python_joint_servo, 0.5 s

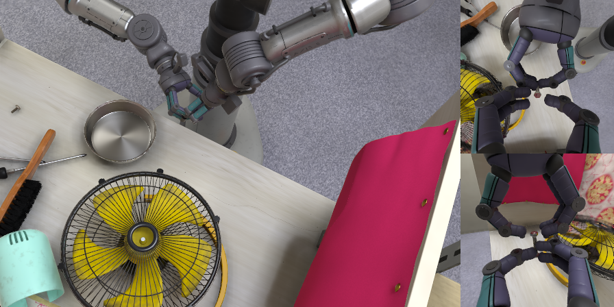R joints 57 40 97 121 -5 29 -35, 351 32 174, 59 79 -18, 81 -55 22, 0, tips 0 -7 84, 8 4 85, -8 5 85. L joints 129 17 44 101 -44 -42 22, 349 38 188, 7 -28 -96, -86 47 -20, 14, tips 0 13 84, 8 -12 84, -8 -12 84. Torso joints 291. Camera 778 126 913, -46 -2 -89, -33 93 15
right.servo_j([0.986, 0.692, 1.699, 2.120, -0.092, 0.500, -0.607])
right.gripper.move(0.000)
right.move_thumb(0.000, -0.007, 0.084)
right.move_index(0.008, 0.004, 0.085)
right.move_middle(-0.008, 0.005, 0.085)
left.servo_j([2.259, 0.303, 0.766, 1.766, -0.773, -0.731, 0.378])
left.gripper.move(0.014)
left.move_thumb(0.000, 0.013, 0.084)
left.move_index(0.008, -0.012, 0.084)
left.move_middle(-0.008, -0.012, 0.084)
torso.move(0.291)

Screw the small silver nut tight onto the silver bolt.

right.move_thumb(0.000, 0.006, 0.075)
right.move_index(0.008, -0.004, 0.081)
right.move_middle(-0.008, -0.008, 0.073)
left.servo_j([2.382, 0.172, 0.579, 1.795, -0.440, -0.601, 1.185])
left.move_index(0.008, -0.012, 0.085)
